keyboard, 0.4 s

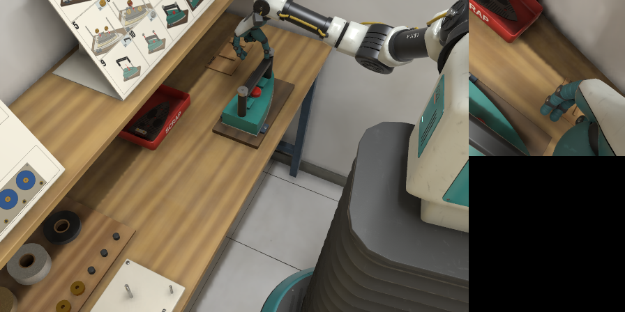R 66 877 1057, 27 96 -11, -89 29 35, 60, tips 18 7 124, 24 82 125, 7 82 125, -10 40 66, -22 39 59. Base. Camera 1035, 1 79 61, 100 -1 0

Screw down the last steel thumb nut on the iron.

> d14 f1 w25 x8 thumb -2 3 0
